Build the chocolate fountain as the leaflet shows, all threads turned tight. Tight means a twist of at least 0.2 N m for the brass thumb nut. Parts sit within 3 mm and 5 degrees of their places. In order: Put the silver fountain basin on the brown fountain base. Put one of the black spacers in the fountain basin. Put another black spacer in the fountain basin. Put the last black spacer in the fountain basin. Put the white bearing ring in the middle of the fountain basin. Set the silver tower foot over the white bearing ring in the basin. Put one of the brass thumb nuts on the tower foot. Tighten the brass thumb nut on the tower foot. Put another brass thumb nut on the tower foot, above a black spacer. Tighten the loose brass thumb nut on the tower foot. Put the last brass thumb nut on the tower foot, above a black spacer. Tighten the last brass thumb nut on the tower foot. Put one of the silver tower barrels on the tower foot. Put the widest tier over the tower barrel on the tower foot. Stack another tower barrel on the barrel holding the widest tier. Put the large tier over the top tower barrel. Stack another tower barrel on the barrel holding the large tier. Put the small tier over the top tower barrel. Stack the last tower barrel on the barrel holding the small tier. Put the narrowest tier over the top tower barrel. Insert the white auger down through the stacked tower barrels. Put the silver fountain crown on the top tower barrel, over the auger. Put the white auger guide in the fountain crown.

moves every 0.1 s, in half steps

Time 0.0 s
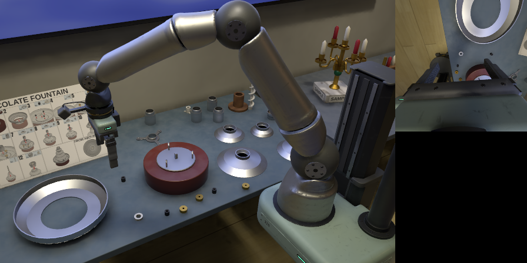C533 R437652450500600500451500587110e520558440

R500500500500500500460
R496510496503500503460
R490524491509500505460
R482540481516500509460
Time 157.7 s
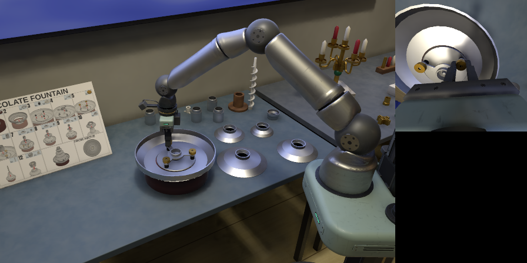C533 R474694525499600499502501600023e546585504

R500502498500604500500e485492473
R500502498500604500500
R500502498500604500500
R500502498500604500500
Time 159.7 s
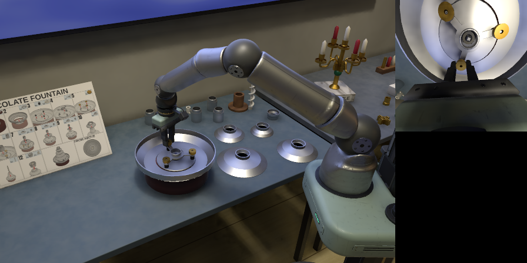C533 R474694525501600500436501423023e528589470

hold
R500500500500500500515
hold
hold
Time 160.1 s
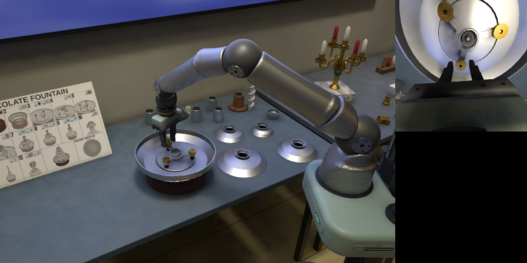C533 R474694525501600500436501423038e528589470

hold
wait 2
R500500500500454500500
R500500500500408500500
R500500500500394500500
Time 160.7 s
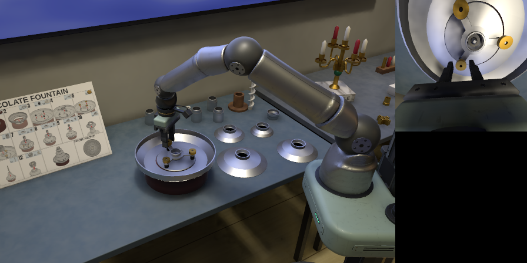C533 R474694525501600500466501406038e530588473

R500500500500392500500
R500500500500392500500
R500500500500392500500
R500500500500392500500
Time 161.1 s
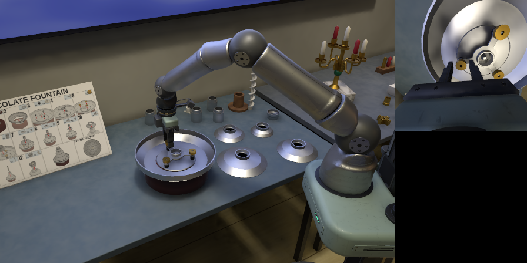C533 R474694525500600501537501407038e533585479

R500500500498392500500
R500500500498392500500
R500500500500392500500
R500500500500392500500
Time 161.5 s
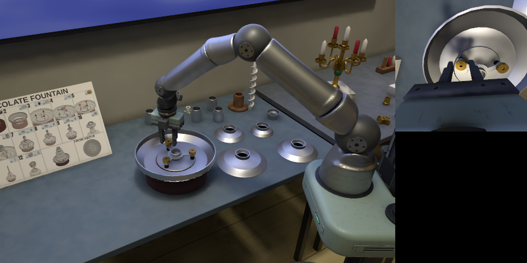C533 R474694525500600501597501475038e537583486

R500500500500392500500
R500500500500394500500
R500500500500394500500
R500500500500392500500
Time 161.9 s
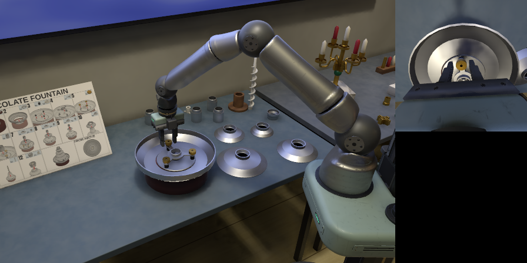C533 R474694525499600500584501555038e541583493

R500500500500392500500
R500500500500394500500
R500500500500394500500e517508538
R500500500500392498500
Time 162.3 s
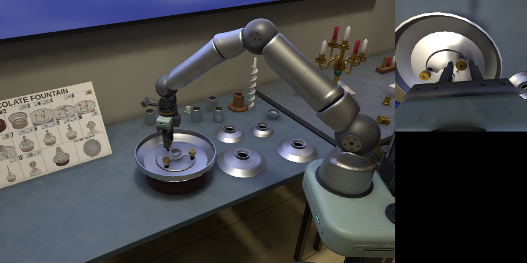C533 R474694525499600500516500599038e544584500

R500500500500392500500
R500502498500392500500
R502500500500392500500
R500500500500394500500
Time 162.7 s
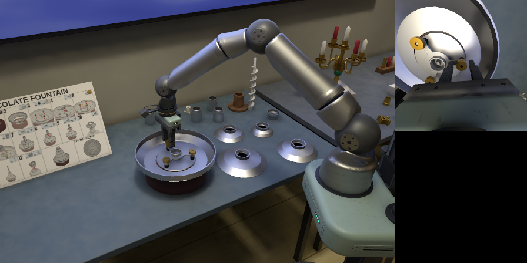C533 R474694525500600499437500578038e548586507

R500500500500394500500
R500500500500392500500
R500500500500392500500e516520532
R500502500500394500500
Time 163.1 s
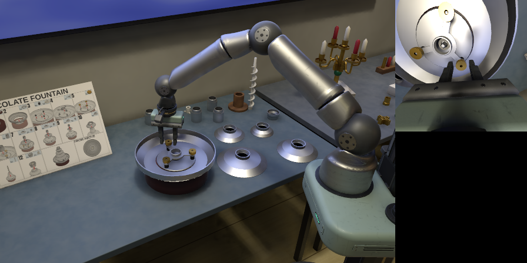C533 R474694525500600499400500506038e551590514

R500502500500392500500
R500500500500392500500
R500500500500392500500
R500500500500392500500
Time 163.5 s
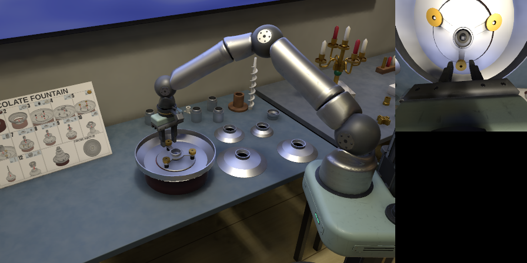C533 R474694525501600500428500430038e554594519

R500500500500400500500e511522525
R500500502500428500500
R500500500500458500500
R500500498500470500500
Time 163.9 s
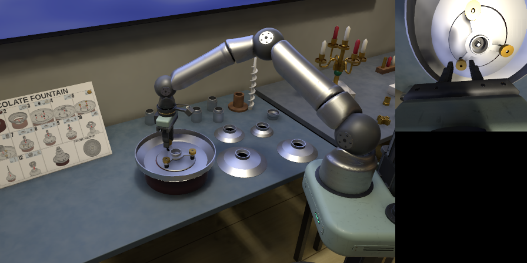C533 R474694525501600501477501403038e555597523

R500500500500474500500
R500500500500474500500
R501502496498472500500e514538531
R500506492498470498500e528594563
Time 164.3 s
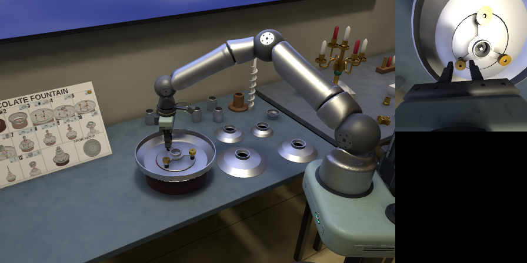C533 R474694525501600501496501400038e557601526

R500502502500476500500e531624567
R498496508e524588542
hold
hold
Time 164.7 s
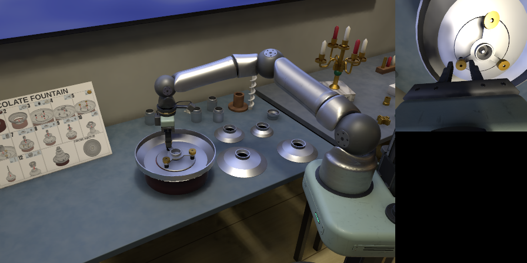C533 R474694525501600500509500400038e562619535

hold
R500500500500500500474
R500500500
hold
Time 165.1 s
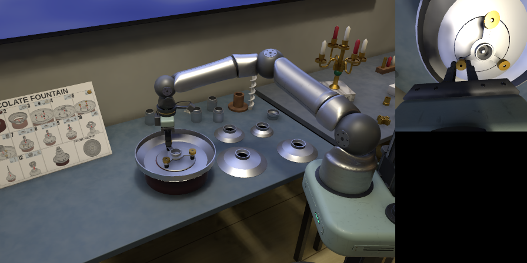C533 R474694525501600500509500400023e561619535

hold
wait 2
R500500500500544500500
R500500500500590500500e499488496
R500500498500604500500
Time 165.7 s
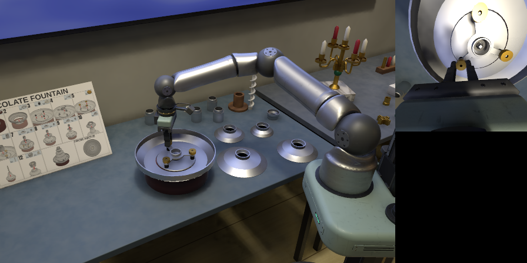C533 R474694525501600500476500403023e561617535

R500500498500604500500e499486496
R500500498500604500500
R500500498500604500500
R500500498500604500500e497484493
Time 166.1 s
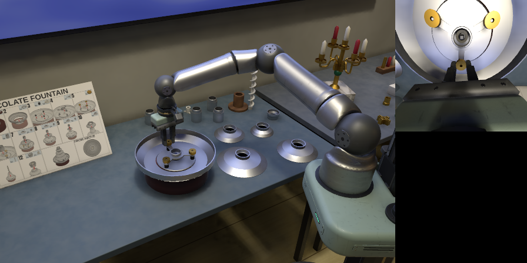C533 R474694525501600500413500450023e561613533

R500500498500604500500
R500500498500604500500e496482491
R500500498500604500500
R500500498500606500500e494482491
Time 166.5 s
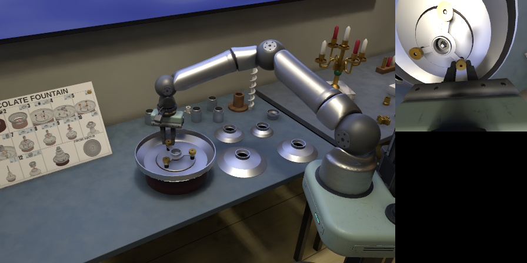C533 R474694525500600499402500518023e560609531

R498500498500606500500
R498500498500604500500
R498500498500604500500e493480486
R498500498500604500500
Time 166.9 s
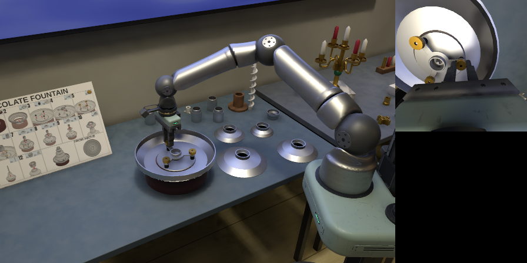C533 R474694525500600500454500589023e559604529

R498500498500604500500e493480486
R498500498500604500500
R498500500500606500500
R498500500500606500500e492478480
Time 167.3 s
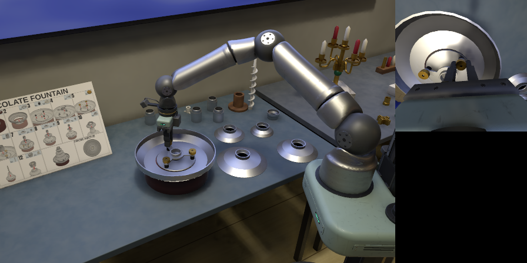C533 R474694525500600500533500595023e557599525

R498500500500604500500
R498500500500604500500
R498500500500604502500e490480480
R498500500500604500500
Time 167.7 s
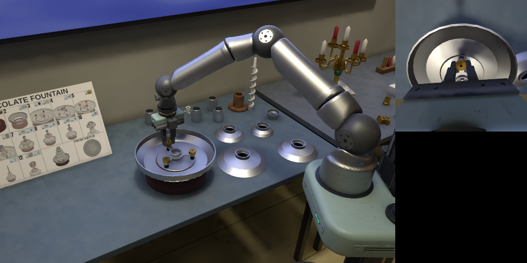C533 R474694525499600500591500542023e554594520

R498500500500604500500e488482477
R498500500500604500500
R500500500500604500500
R500500500502606500500e487482473
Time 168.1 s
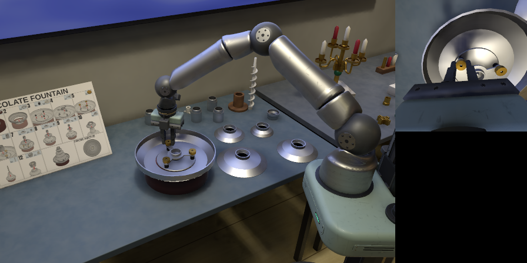C533 R474694525500600500593500464023e551590514

R500500500502606500500
R500498500500604500500
R500498500500604500500e487486473
R500500500500604500500e483486464
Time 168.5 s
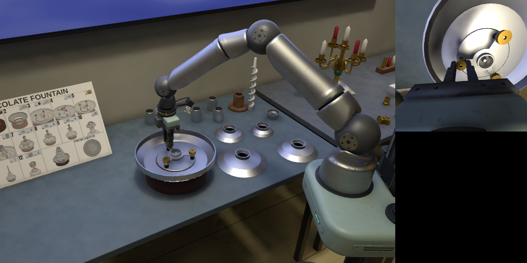C533 R474695525500600500538500408023e548587508

R500500498500602500500e469480441
R500500498500586500500e467482432
R502500498500570498500e460490423
R502502498500562498500e450498402
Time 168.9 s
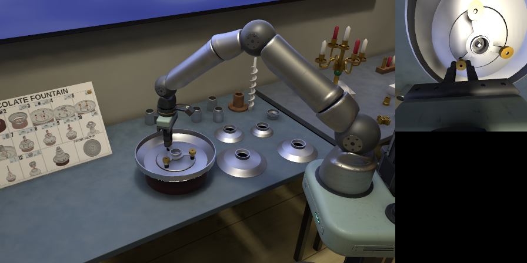C533 R474695525500600500472500404023e541584494

R500500498500544498500e457504418
R500498498502518498500
hold
hold
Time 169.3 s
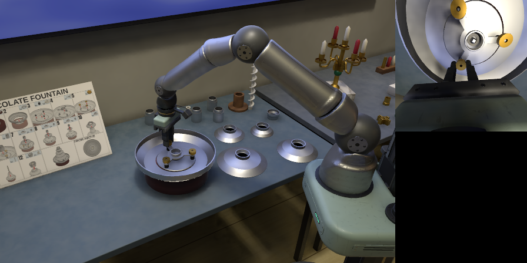C533 R474695525500600500453500412023e535584484

R500498498500498498515
hold
hold
hold
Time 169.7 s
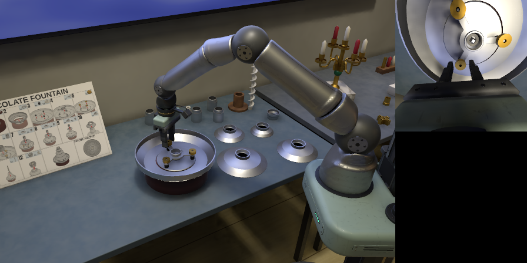C533 R473694525501600500453501412038e535584483

hold
hold
R500502500500456500500e499500496
R500500500500412500500
R500500500500400500500
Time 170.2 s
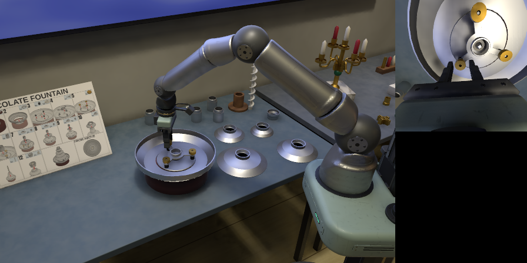C533 R473694525501600501495501400038e535584484

R502500502500400500500
R500500500500398500500
R500500500500398500500
R500500502498398500500
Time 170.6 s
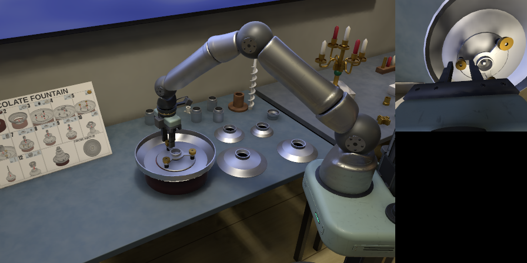C533 R474694525500600501567501426038e539583490

R500500500498400500500
R500500500500400500500e519502536
R500500500500398500500
R500500500500398500500
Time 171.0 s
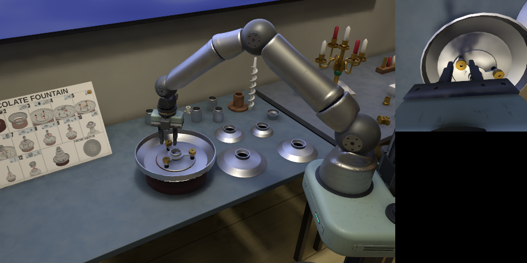C533 R474694525500600501599500485038e542584497

R500500500500398500500
R500500500500398500500
R500500500498400500500
R500500498498400500500e518512534
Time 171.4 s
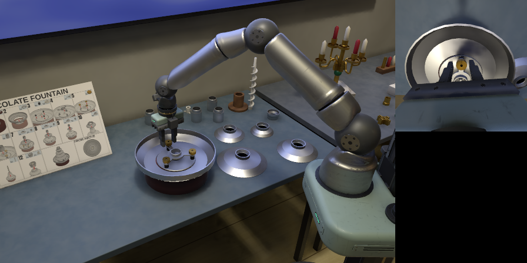C533 R473694525499600500575501567038e546585503

R500500500500398500500
R500500500500398500500
R500500500500398500500
R502502500500400500500e516516532
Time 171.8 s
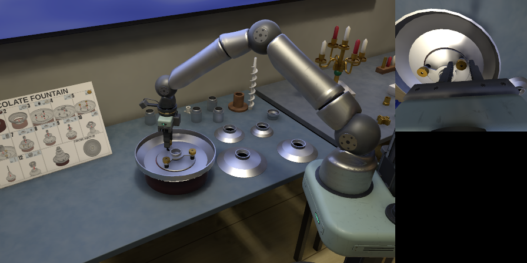C533 R474694525500600499505501600038e549588510

R500502500500400500500
R500500500500398500500
R500500500500398500500
R500500500500398500500e513520527
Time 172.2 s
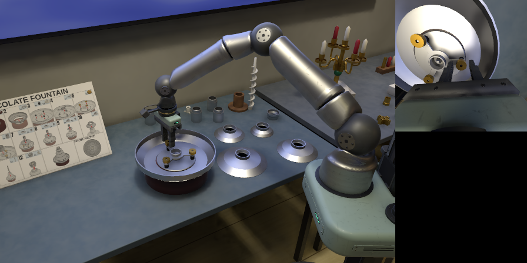C533 R474694525500600499433501574038e552591516

R500502500500398500500
R500500500500398500500
R500500500500398500500
R500500500500400500500e512522523
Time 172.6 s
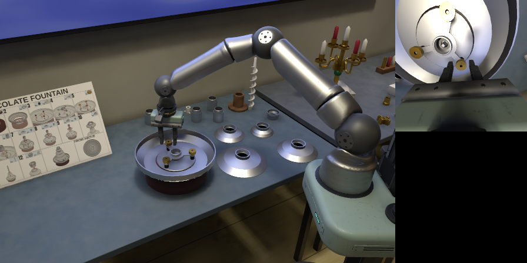C533 R474694525501600500400501505038e554596521

R500500500500400500500
R500500500500398500500
R500500500500398500500
R500500500500398500500e510524520
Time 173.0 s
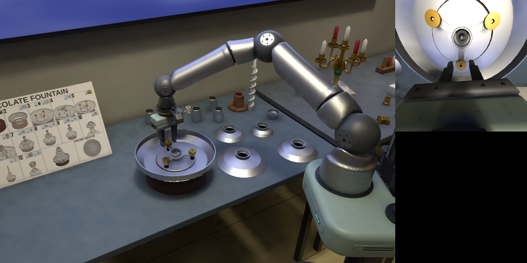C533 R474694525501600500426501433038e556600525

R500502500500406500500e513532525
R500502500500442500500
R500500500
hold
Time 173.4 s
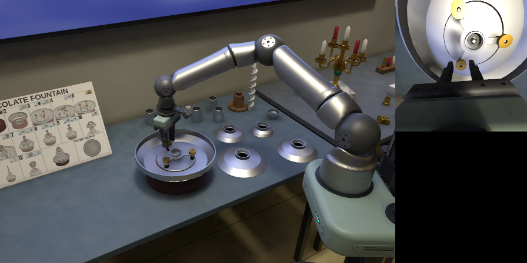C533 R474694525501600501454501411038e558604528

hold
R500500500500500500474
hold
hold
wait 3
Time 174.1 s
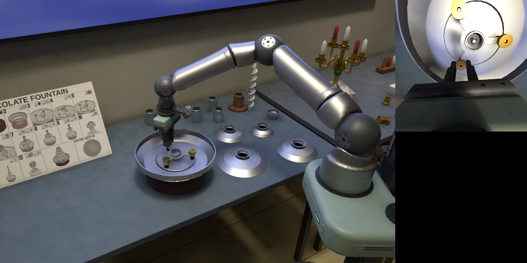C533 R474694525501600501454501411023e558604528

R500500500500544502500
R500500500500588502500e496486491
R500500498500602500500
R500500498500604500500
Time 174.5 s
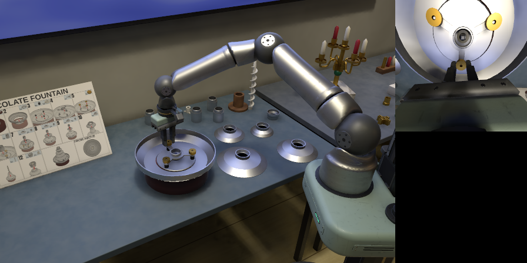C533 R474694525501600500415501447023e557601526

R500500498500604500500
R500500498500604500500e493482484
R500500498500604500500
R500500498500602500500
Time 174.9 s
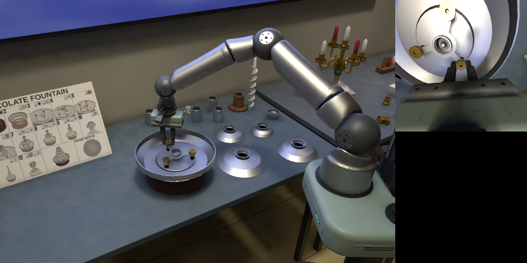C533 R474694525501600500403501524023e555597522

R500500498500604500500
R500500498500604500500e490482480
R500500498500604500500
R498500498500602500500
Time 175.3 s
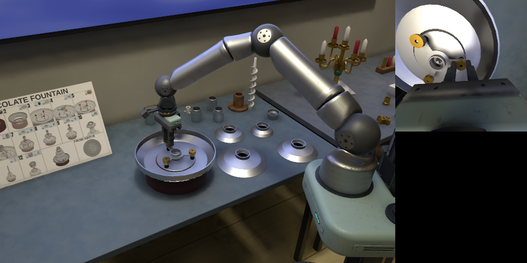C533 R474694525500600499450501586023e553592517

R498500498500604500500
R498500498500604500500
R500500500500604500500e491484476
R500500500500604500500
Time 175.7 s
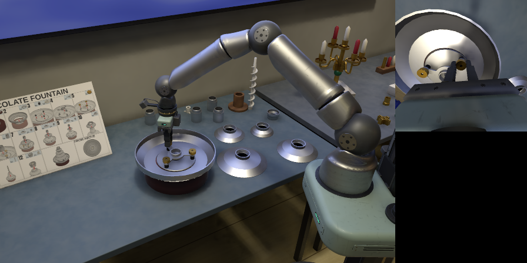C533 R474694525500600499527501596023e550588511

R498500500500602500500
R498500498500602500500
R498500498500604500500e487488471
R500498500500604500500
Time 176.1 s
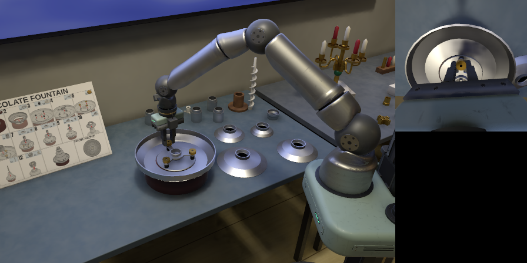C533 R474695525499600500588501548023e546586505

R500498500500604500500
R500498500500602500500
R498498500500602500500e485494471
R500498500502604500500
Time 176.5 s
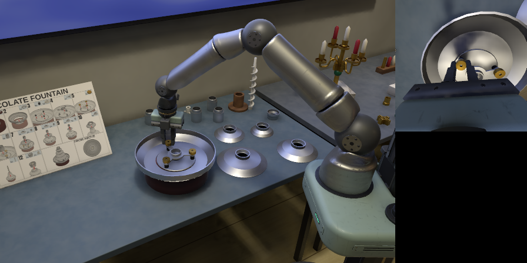C533 R474695525500600500596500471023e543584498

R500498500500604500500
R500498500500602500500
R500498500500602500500e485498473
R500498500500604498500
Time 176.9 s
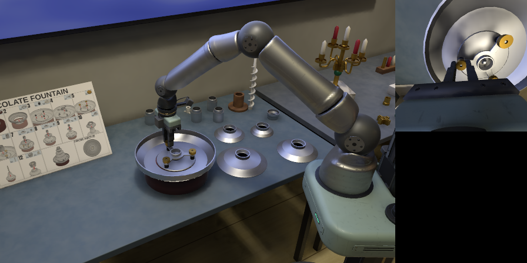C533 R474695525500600500555500416023e539583491

R500498500500604498500
R500498500500604500500
R500500498500602500500e478506457
R500498498500596500500e471512443
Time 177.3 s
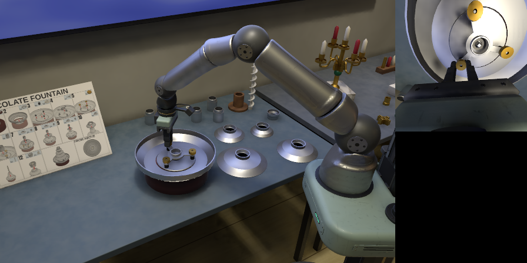C533 R474695525500600500468500405023e535584483

R500498500500558500500
R500498500502518498500
hold
R500498500500500500500
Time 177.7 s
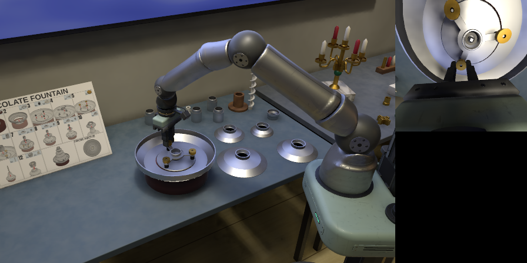C533 R474695525501600500444500417023e532586478

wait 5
R500496500
hold
hold
R500496500500500500515
hold
hold
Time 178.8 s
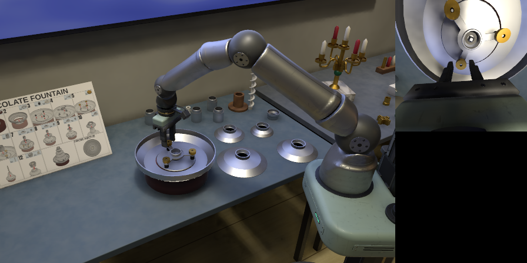C533 R474694525500600500444500417038e532585478

R500500498
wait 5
R500502500
hold
hold
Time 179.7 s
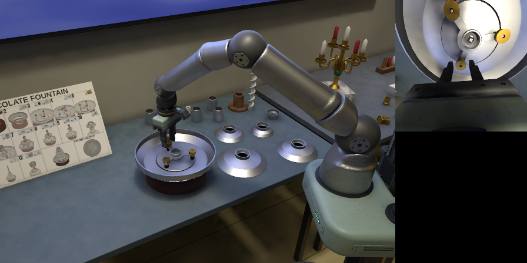C533 R474694525501600500444500417038e532586478

hold
R500500500500456500500e497502493
R500500500500412500500
R500502500500400500500
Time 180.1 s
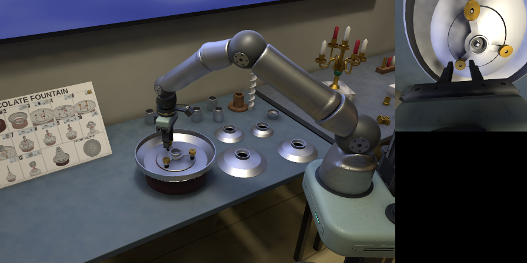C533 R473694525501600500484500401038e532586478

R502500502500398500500
R500500500500398500500
R500500500500398500500
R500500500500398500500
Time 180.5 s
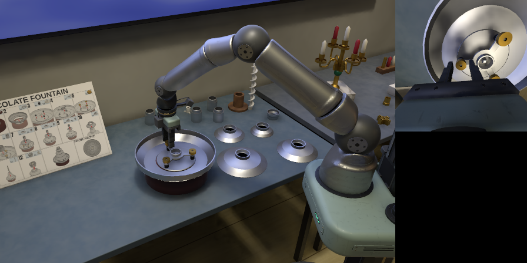C533 R474695525500600501559501419038e536584484

R500500500500400500500
R500500500500398500500
R500500500500398500500
R500500500500398500500e519500536
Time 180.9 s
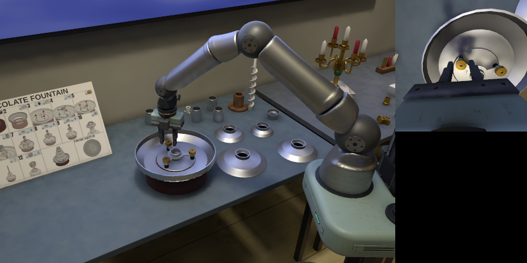C533 R474694525499600501599501484038e539583490

R500500500500398500500
R500500500498400500500
R498500500498400500500
R500500500500398500500
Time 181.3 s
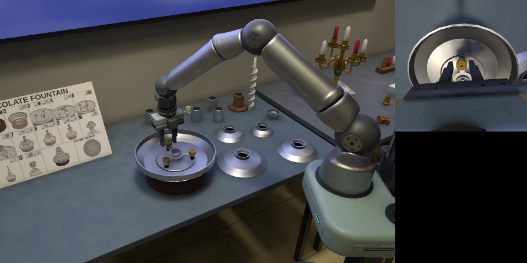C533 R473694525499600500587501550038e543584498

R500500500500398500500
R500500500500398500500
R500500500500398500500e516510534
R502500498500400500500
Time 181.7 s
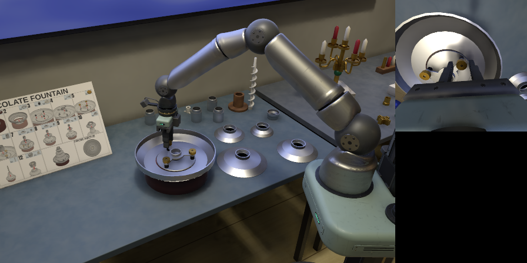C533 R473694525499600499525501597038e546585504

R500500500500400500500
R500500500500398500500
R500500500500398500500
R500500500500400500500e515518529
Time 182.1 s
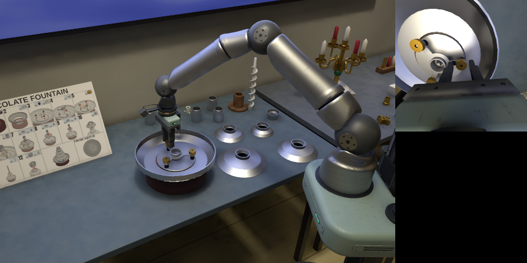C533 R474694525500600499441501581038e549588511

R500500500500400500500
R500502500500398500500
R500500500500398500500
R500500500500398500500
